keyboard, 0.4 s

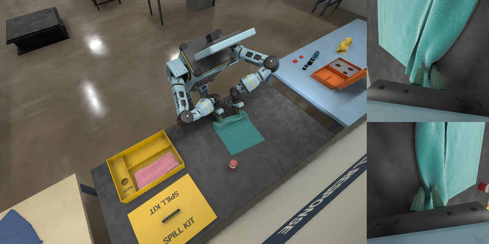R 236 1152 722, 27 84 -46, 43 -54 -72, 19. L 401 1153 778, 28 84 -47, -43 55 72, 17. Base. Camera 1973, -5 85 53, 100 6 0

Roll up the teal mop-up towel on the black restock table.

R> x8 L> a1 x7
